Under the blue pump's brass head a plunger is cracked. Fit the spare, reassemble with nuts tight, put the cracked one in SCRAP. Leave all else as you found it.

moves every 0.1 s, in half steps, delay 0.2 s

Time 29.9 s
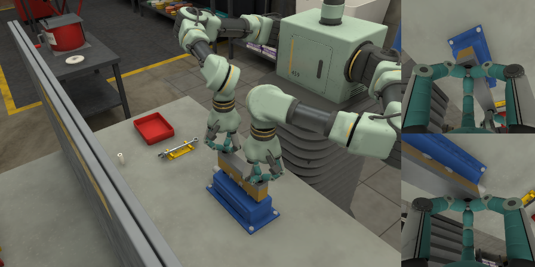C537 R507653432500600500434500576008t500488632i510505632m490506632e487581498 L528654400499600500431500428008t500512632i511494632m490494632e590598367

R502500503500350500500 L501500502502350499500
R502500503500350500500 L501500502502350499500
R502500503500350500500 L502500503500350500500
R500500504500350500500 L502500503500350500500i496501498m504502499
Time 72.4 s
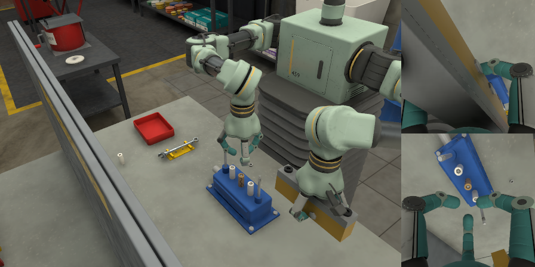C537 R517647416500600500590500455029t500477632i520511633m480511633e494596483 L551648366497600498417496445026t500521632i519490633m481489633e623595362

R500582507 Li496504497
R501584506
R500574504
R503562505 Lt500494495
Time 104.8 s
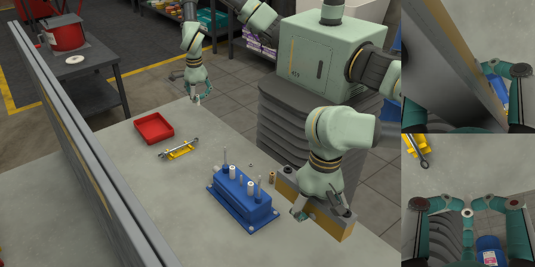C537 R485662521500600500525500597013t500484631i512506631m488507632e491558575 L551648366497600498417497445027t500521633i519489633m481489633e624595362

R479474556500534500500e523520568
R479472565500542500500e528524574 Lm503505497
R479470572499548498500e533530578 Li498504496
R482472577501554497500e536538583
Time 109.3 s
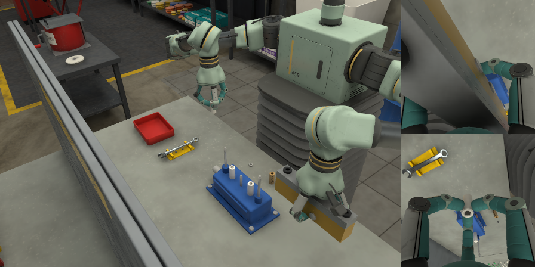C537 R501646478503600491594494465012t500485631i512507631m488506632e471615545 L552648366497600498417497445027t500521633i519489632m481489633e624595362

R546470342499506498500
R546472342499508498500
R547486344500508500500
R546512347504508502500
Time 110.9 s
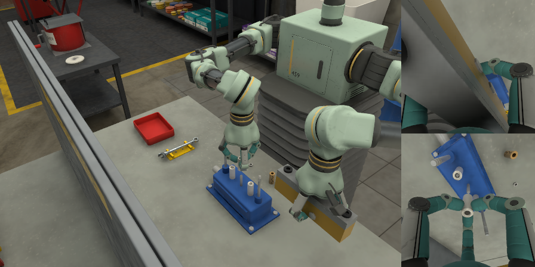C537 R517654416500600500589500455013t500484632i512506631m488506632e494608482 L551648366497600498417497445027t500522633i518489633m481489632e623595362

hold
hold
hold
hold
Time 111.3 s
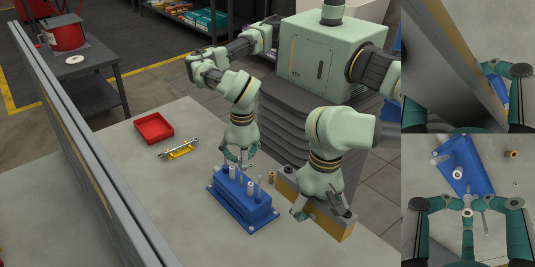C537 R517654416500600499590500455013t500484632i512506631m488506632e494608482 L551648366497600498417497445027t500522633i519489633m481489632e623595362

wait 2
R501508506
R501520506
R501528506
R501528506500500500500
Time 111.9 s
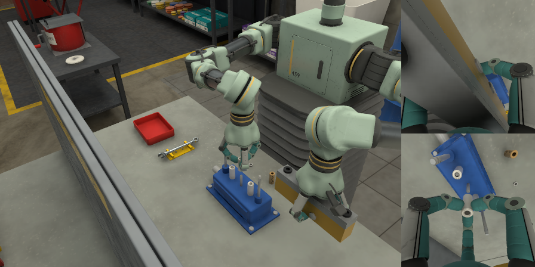C537 R517654416500600499590500455013t500484632i512506631m488506632e494608482 L551648366497600498417497445027t500522633i518489632m481489632e623595362

R503524505
R503524505
R503528505 Lm503504497
R503534505
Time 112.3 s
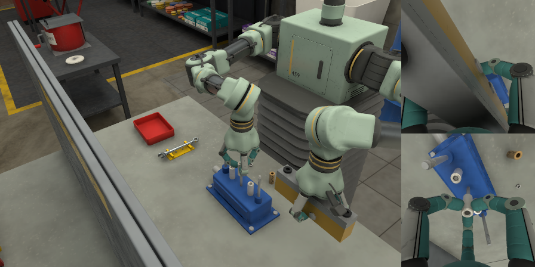C537 R517659416500600500589500455013t500484632i512506631m488506632e494611482 L551648366497600498417497445027t500522633i518489632m481489632e623595362

R501540506
R501544506
R500538504
R500530504
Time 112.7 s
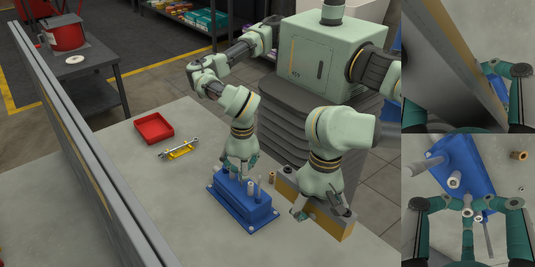C537 R517665416500600500590500455013t500484632i512506631m488506632e494615483 L551648366497600498417497445027t500522633i519489632m481489633e623595362

hold
Lt500494496
hold
Li498504498
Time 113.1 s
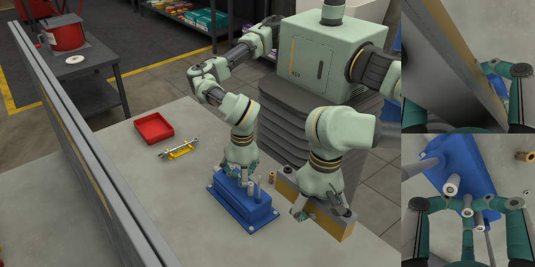C537 R517670416500600500590500455013t500484632i512506631m488506632e494619483 L552648366497600498417497445027t500522633i519489632m481489633e623595362

Lm504504497
Rt500506496m507496495 Lt500493495
Ri493496495m508495495
Rt500507496i492495495m509494494
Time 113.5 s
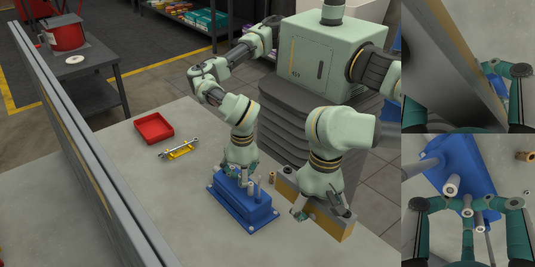C537 R517670416500600500590500455013t500484632i512506631m488506632e494619483 L552648366497600498417497445027t500522633i519489633m482489633e623595362

Rt500504498i495497497m505496497 Lm503504497
Rt500505497i494496496m506495496 Li497504497
Rt500502499i497498498m503498498
Rt500500499i499500500m501500500
Rt500498500i501501500m499501500 Li497504497
Rt500497500i502501500m498501500 Li497503496
Rt500496500i503502500m497501500
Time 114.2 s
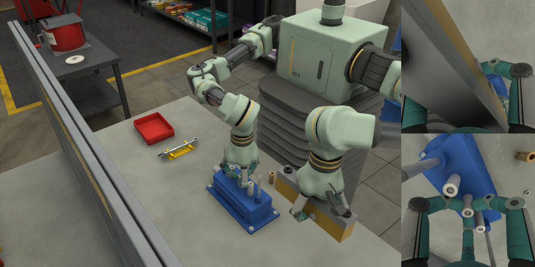C537 R517670416500600500589500455014t500484632i513507632m487507632e494619483 L551648366497600498417497445027t500522633i519489633m482489633e623595362

Ri504502500m496502500 Lm503504496
hold
Rm497502500
Rt500499501i502501500
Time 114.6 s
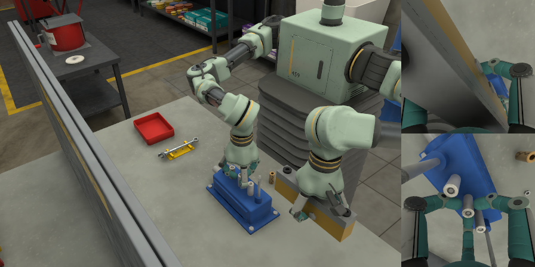C537 R517670416500600500589500455022t500480632i516509632m484509632e494619483 L551648366497600498417497445027t500521633i519489632m482489633e623595362

Li498504497
Rt500499501i501501501
hold
R503488505 Lt500494494m502505496
R503472505
R503458505
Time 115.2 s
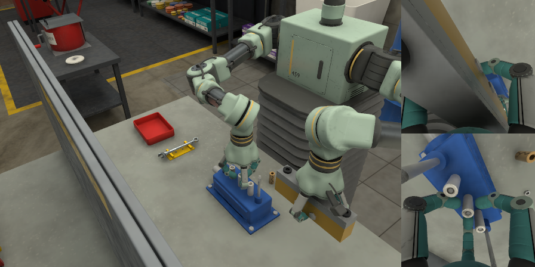C537 R517670416500600500589500455026t500479633i519510633m482511632e494619483 L551648366497600498417497445027t500521633i519489632m482489633e623595362

R500450504
R501430511
R506400522
R515390551500498500500 Lm503504496
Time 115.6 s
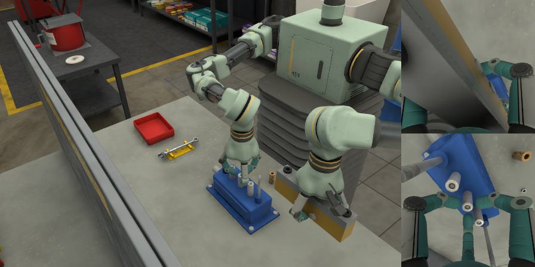C537 R517666416500600500589500455026t500479633i519511633m482511632e494616483 L551648366497600498417497445027t500522633i519489632m481490632e623595362

R529408592500496500500
R539448625500494500500
R543494644500494500500
R542540637502494499500e460560562 L490482519
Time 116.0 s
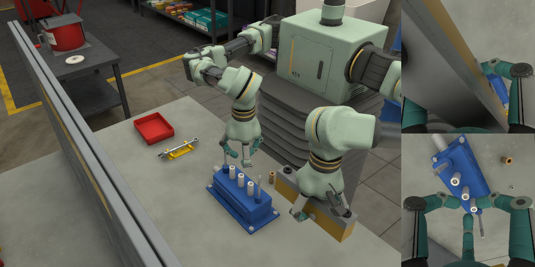C537 R519652422500600499590500456026t500479633i519511633m482511632e491606486 L552648366497600498417497445027t500522633i519489632m481489632e623595362

R535584618502494499500e470590556 L473482545
R530616596502494499500e482608549 L456484571m502504497
R524634583500494500500e488606551 L445484589i497504497
R523636572500494500500e491592549 L442484596
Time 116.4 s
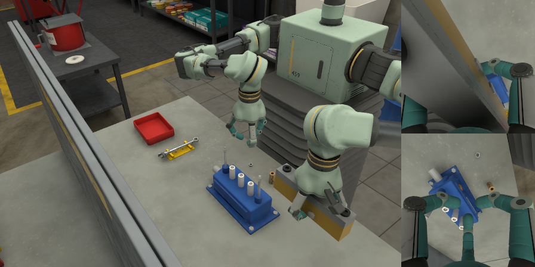C537 R526654442500600499591500459026t500479633i519511633m482511632e484612496 L550648368497600498417496445027t500522633i519489632m482490632e622595362

R521626562500494500500 L441482598t500493495
R517598546 L441484598
R511558528 L442484596
L442484596
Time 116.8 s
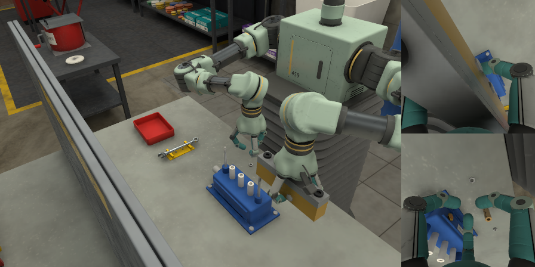C537 R529676453500600499593500462026t500479633i519511633m482511632e482628504 L541648381497600498417496445027t500522633i518489632m481490632e610594363

L442484596m503503498
L440486597
R502498503 L440484597
L442486596
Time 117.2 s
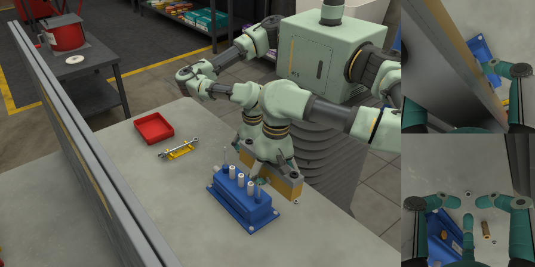C537 R530683456500600500593500463026t500479633i519511633m482511632e482633506 L532649396497600498417497445027t500521633i518489632m481489632e596594366

L444488592
L454498577i498504498
L470508552m503505496
L486510529t500494496
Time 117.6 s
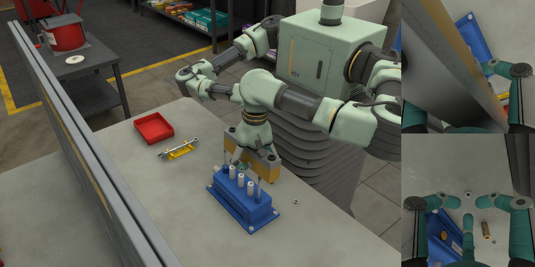C537 R530683456500600500593500463026t500479633i519511633m482511632e482633506 L522649410497600498417496445027t500521633i518489632m481488633e581594372

hold
hold
Lt500494495
Lm503505495
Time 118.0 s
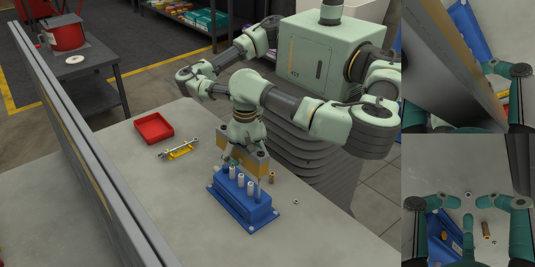C537 R530683456500600500593500463026t500479633i519511633m482511632e482633506 L518653416497600498417497445027t500522633i519489633m481489633e575597375

Li498504497
hold
hold
hold
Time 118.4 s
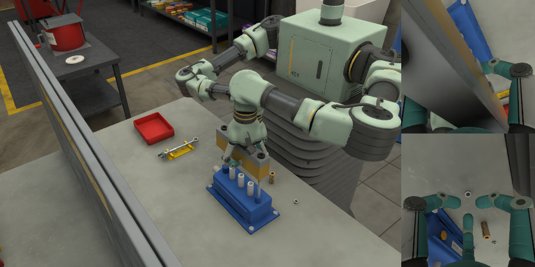C537 R530683456500600500593500463026t500479633i519511633m482511632e482633506 L518653416497600498417496445027t500522633i519489633m481489633e575597374

Li497504496
L503484505
L503488510500502500500
L504492511501502497500
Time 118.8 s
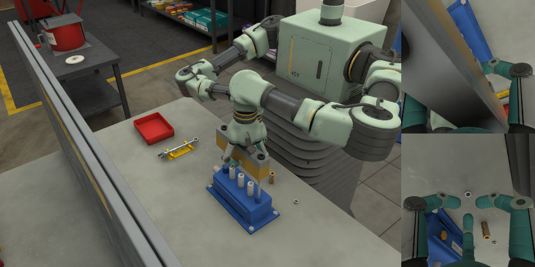C537 R530683456500600500593500463026t500479633i519511633m482511632e482633506 L518653416497600498417496445027t500522633i519489633m482489632e575597374

L504496511m502504497
L504500507
L503502505i498503497
L502502503t500494494
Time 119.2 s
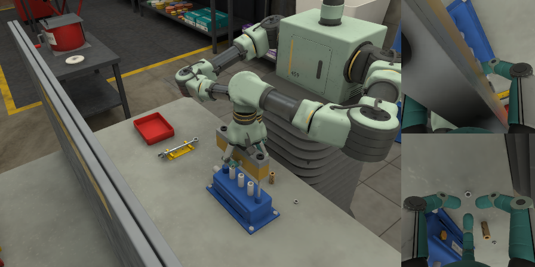C537 R530683456500600500593500463026t500479633i519511633m482511632e482633506 L519654417499600499416498445027t500522633i518489632m481490632e575598375

hold
Lt500494495
Lm502503498
hold
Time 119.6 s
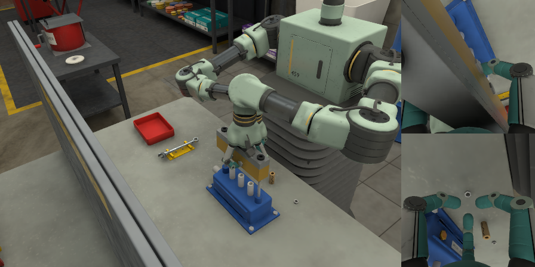C537 R530683456500600500593500463026t500479633i519511633m482511632e482633506 L519656417498600499416498445025t500520631i518490631m482490631e575599375

Lt500497498i499503499m502503499
Li499502499
R499474505500504500500 Lt500498499m502502499
R496434509500514500500 Li499502499m502502499
R492396514500524500500 Lt500499500i499502500
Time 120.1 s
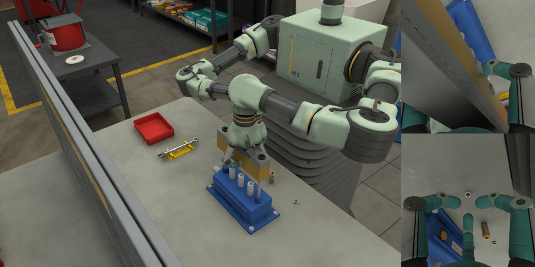C537 R530683456500600500593500463026t500479633i519511633m482511632e482633506 L519656417498600499416498445024t500519630i518490632m482491632e575599375

R491372517500530500500 Lm502501500
R489364518500532500500 Lt500500501i499501500
R489360518500532500500
R489360518500532500500 Lm501501499
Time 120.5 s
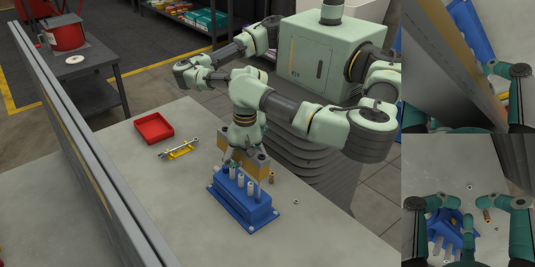C537 R529668458500600499588500452026t500479633i519511633m482511632e480626506 L519656417498600499416498445025t500520631i518490632m482490632e575599375

R489360518500532500500 Lt500500499
R493382516502526499500e495406507
R497422511
R500460507500508500500 Li499500499m500500499
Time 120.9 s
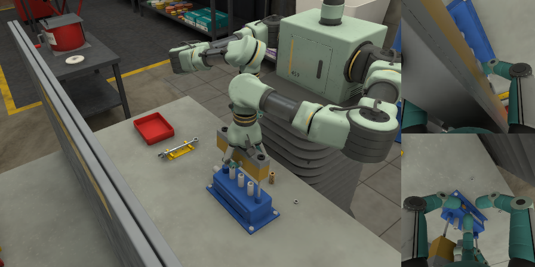C537 R527647460500600499578500438026t500479633i519511633m482511632e479611505 L519655417498600499416498445025t500521632i518490633m482490633e575599375

hold
hold
R501496502500500500500
hold
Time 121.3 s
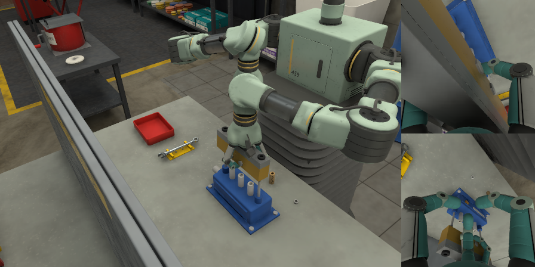C537 R526640461500600500575500434026t500479633i519511633m482511632e478603506 L519656417498600499416498445026t500521632i518490633m482490632e575599375

Lt500501500
L502492503i500500499
L502488503
L502484503m500500499
L501482502t500499500
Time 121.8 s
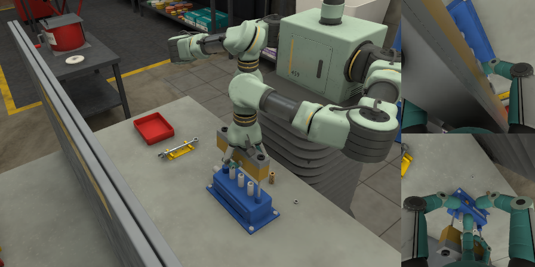C537 R526640461500600500575500434026t500479633i519511633m482511632e478603506 L519655417498600499416498445027t500522633i518489632m482490632e575599375

R502498503 L501480502t500498499
L502478503
L504478502m501501499
Lt500496497i499503499
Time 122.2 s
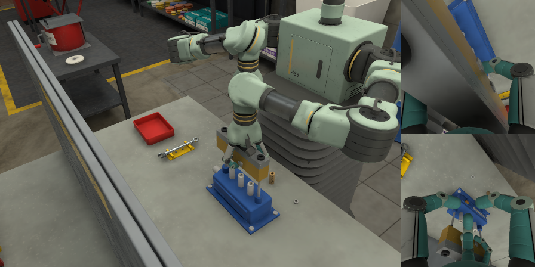C537 R526640461500600500575500434026t500479633i519511633m482511632e478603506 L519655417499600499416498445030t500524634i519488633m481488633e575598375

Lm501503499
L496482500499500503500t500492493i499504499
Lt500491493m501504499
Lt500490492i499505499
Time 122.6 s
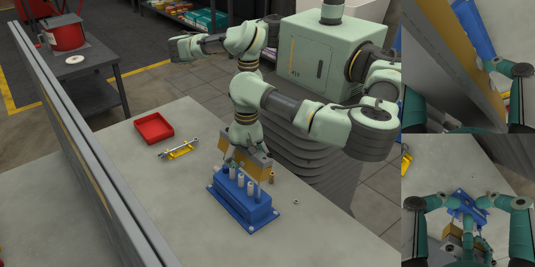C537 R526640461500600500575500434026t500479633i519511633m482511632e478603506 L520654418499600499416499445032t500527637i519487633m481487633e575598375

Lt500489491
Lt500488490i499506499m502505499
hold
Lt500487489
